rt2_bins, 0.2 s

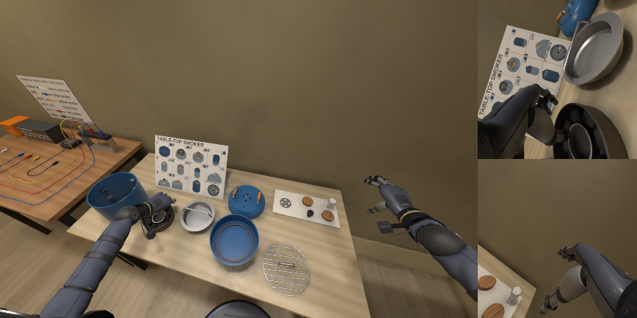R 522 -436 261, 58 0 -82, 82 0 58, 96, tips 15 -12 123, 21 106 124, 4 106 125, -13 107 122, -28 104 102. L 512 403 56, 36 25 -90, -76 63 -13, 37, tips 15 -11 125, 15 -83 125, 6 -44 75, -10 -40 66, -21 -39 59. Base. Head 6 43. Camera 133 8 761, 73 7 -68, 10 -99 0

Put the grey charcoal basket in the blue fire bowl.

0 128 128 128 128 128 128 0 128 128 128 128 128 128 128 128 128 128 128 128 128 128 128 128 128 112 127 128 128 157 128 128 128 128 128 128 128 128 128 128 128 128 128 128 128 128 128 128 128 128
